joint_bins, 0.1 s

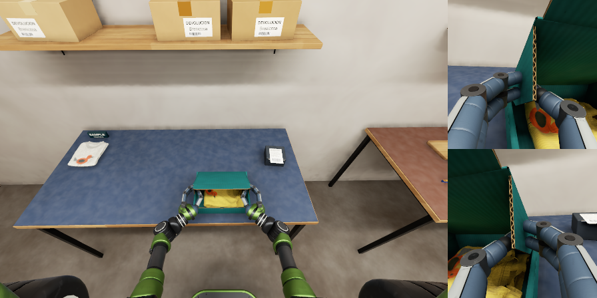R joints 3 -3 64 113 -61 -39, 584 -123 134, 98 19 8, 19 -98 0, 0, tips 0 -7 146, 12 8 147, -12 9 146. L joints 7 -3 64 110 -64 -38, 583 143 134, 98 -19 8, -19 -98 0, 0, tips 0 8 145, 12 -8 146, -12 -8 146. Torso joints 749. Base. Head 0 48. Camera 111 0 953, 67 0 -74, 0 -100 0

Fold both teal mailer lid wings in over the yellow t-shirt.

128 130 123 132 125 123 0 128 128 128 128 128 128 128 128 128 128 129 124 130 126 123 0 128 128 128 128 128 128 128 128 128 128 128 128 128 128 128
